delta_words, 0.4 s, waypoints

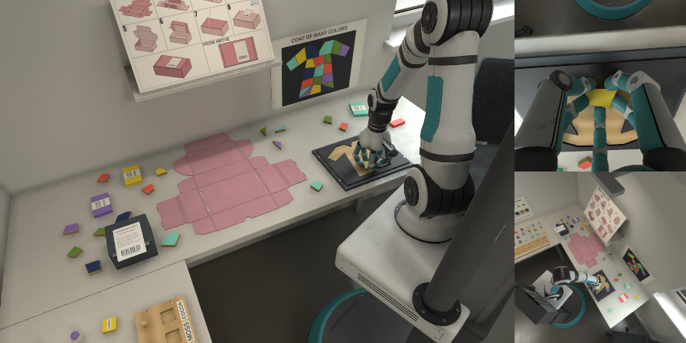R 341 856 936, 0 100 0, -82 0 57, 33, tips 0 -24 146, 23 -8 146, 15 20 147, -15 19 147, -23 -8 146. Base. Camera 1688, -4 68 73, 100 6 0

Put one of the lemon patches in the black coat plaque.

R right 0 open 3t500499500i502499500m501501500r499501500l499500500 B500500500
